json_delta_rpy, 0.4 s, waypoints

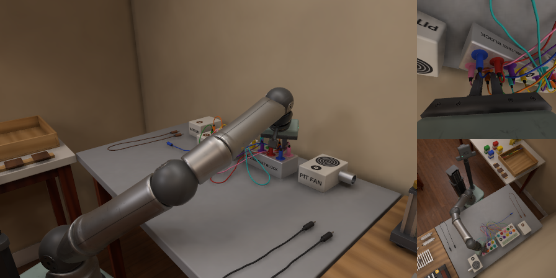R 633 -342 88, 56 17 -81, -29 96 0, 17. Base. Camera -221 -666 469, 75 54 -37, 57 -82 -3

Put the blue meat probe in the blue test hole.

{"arm": {"position": {"x": -38.8, "y": -10.1, "z": 65.5}, "rotation": {"roll": 1.2, "pitch": 0.1, "yaw": -0.9}}, "base": {"forward": 0.0, "left": 0.1, "turn_left": 0.0}}
